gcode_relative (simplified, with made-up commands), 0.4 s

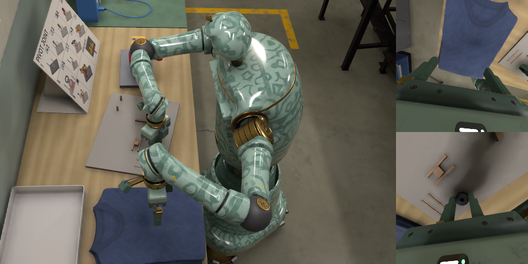R 405 58 839, 0 0 -100, -70 -72 -1, 30. L 438 415 1024, 0 0 -100, 0 -100 0, 110. Base. Camera 500 1082 2164, -15 -62 -77, -99 15 7

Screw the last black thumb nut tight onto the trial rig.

T1 G91 G1 X3.5 Y-46.8 Z32.6 A-0.2 B0.0 C18.4 S0.0
